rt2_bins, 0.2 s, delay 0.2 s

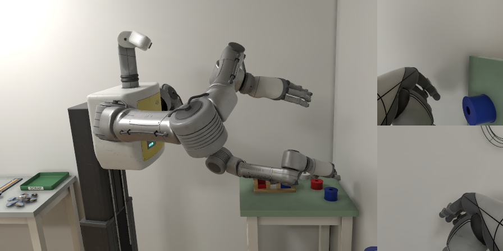R 612 -5 544, 46 76 -47, 86 -51 1, 104, tips 9 -10 133, 25 112 135, 7 113 135, -11 113 131. L 769 360 108, 21 77 -60, -98 20 -9, 49, tips 11 -6 134, 16 -95 136, 7 -47 80, -11 -44 72. Base. Camera 606 -1111 732, -28 93 -24, 96 27 -8

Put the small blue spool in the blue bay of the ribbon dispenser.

0 128 128 128 128 128 128 0 128 128 128 128 128 128 128 128 128 128 128 128 130 127 123 130 132 124 135 128 128 128 128 128 128 128 128 128 128 128 128 128 128 128
